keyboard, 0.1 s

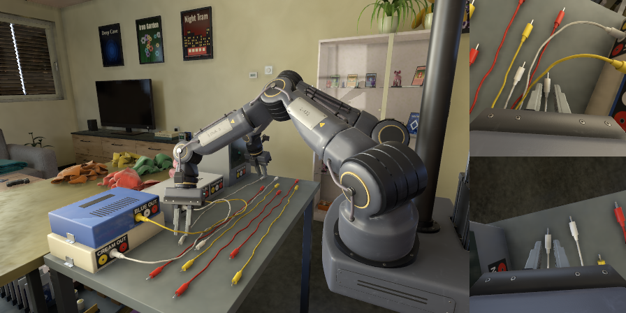R 120 391 1237, 25 91 33, 80 0 -60, 21. L -156 392 715, -6 91 -41, -99 0 15, 21. Base. Camera 1180, 0 24 97, 100 2 0

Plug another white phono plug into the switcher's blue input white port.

R> d1 f3 w1 L> f3 s1
